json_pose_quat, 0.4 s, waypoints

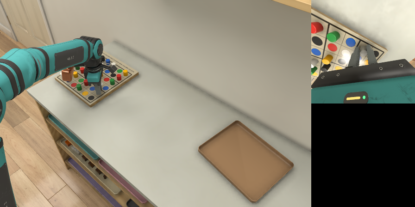R 534 505 42, 0 0 -100, -45 -89 0, 21. Camera 364 -394 886, 31 61 -73, 89 -45 0
{"arm": {"position": [0.534, 0.505, 0.042], "rotation": [0.000, 0.973, -0.231, 0.003], "gripper": 0.021}}

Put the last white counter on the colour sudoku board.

{"arm": {"position": [0.533, 0.505, 0.042], "rotation": [0.001, 0.973, -0.231, 0.001], "gripper": 0.036}}
